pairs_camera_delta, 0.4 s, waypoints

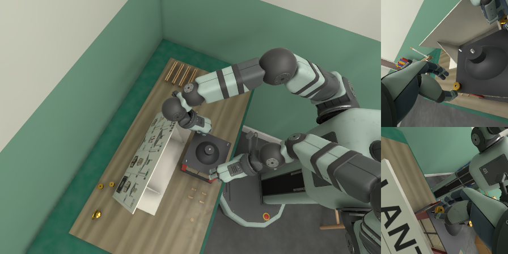R 34 10 723, -8 38 92, 100 6 6, 14, tips 13 26 104, 20 53 106, 5 53 105, -8 35 47. L 102 158 657, -15 40 91, 94 -23 26, 39, tips 13 -14 104, 20 -66 105, 6 -66 105, -8 -34 55. Base. Camera 880, 8 -38 -92

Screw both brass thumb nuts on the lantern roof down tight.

R: position x=+0 y=+0 z=+1 rotation rx=-0.1 ry=+0.0 rz=+0.1 grip=-14 thumb thumb_x=+3 thumb_y=+14 thumb_z=-4 index index_x=-2 index_y=-8 index_z=-3 middle middle_x=+0 middle_y=-7 middle_z=-3 ring ring_x=-1 ring_y=+1 ring_z=-1 | L: position x=+0 y=-1 z=+0 rotation rx=-0.5 ry=+0.2 rz=+0.5 grip=+1 thumb thumb_x=+0 thumb_y=+0 thumb_z=+0 index index_x=+0 index_y=+0 index_z=+0 middle middle_x=+0 middle_y=+0 middle_z=+0 ring ring_x=+0 ring_y=+0 ring_z=+0 | base forward=+0 left=+0 turn_left=+0.0
